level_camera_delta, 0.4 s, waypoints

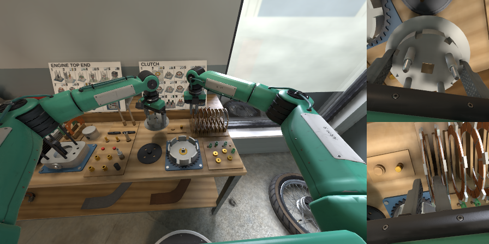R 59 417 572, 0 100 0, 100 0 5, 17. L -143 410 493, 0 100 1, -87 0 49, 98. Base. Camera 546, 0 65 76, 100 0 0

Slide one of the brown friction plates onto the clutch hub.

R500500500 L591499426500558500482 B500500500
